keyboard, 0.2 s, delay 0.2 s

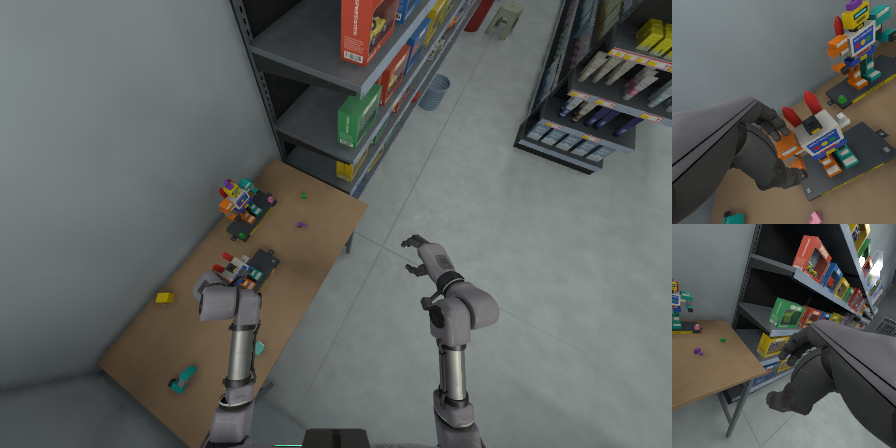R 215 648 184, -29 90 31, -7 -34 94, 50, tips 15 15 124, 23 79 125, 5 79 125, -11 40 66, -27 37 60. L -359 743 116, 0 100 4, 87 2 -49, 51, tips 15 -14 124, 23 -80 125, 5 -81 126, -11 -40 66, -27 -37 59. Base. Head 0 66. Camera 979, 0 91 41, 100 0 0

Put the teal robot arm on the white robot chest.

L> a1 r7 s7 k4 e4 x5 thumb 0 -3 0 index 0 3 0 middle 0 2 0
